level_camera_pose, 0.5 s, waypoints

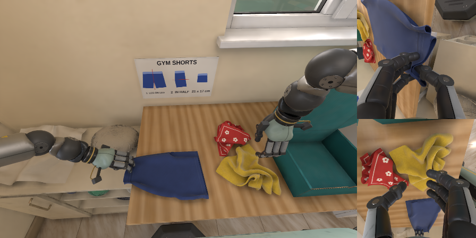R 301 460 280, 0 100 1, 7 1 -100, 39, tips 0 -29 145, 23 28 147, 0 28 147, -23 28 147. L -209 601 265, 70 71 5, -71 70 -5, 2, tips 0 4 142, 23 -3 143, 0 -15 147, -23 -3 143. Base. Camera 625, 0 75 66, 100 0 0
R575615320500600501507501400039t500500500i500500500m500500500r500500500 L448650316570571505429570495002t500500500i500500500m500500500r500500500 B500500500

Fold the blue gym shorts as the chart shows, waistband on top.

R575615320499600501507501400039 L452640317561579504421561494000t500481488i500504498m500518493r500505497
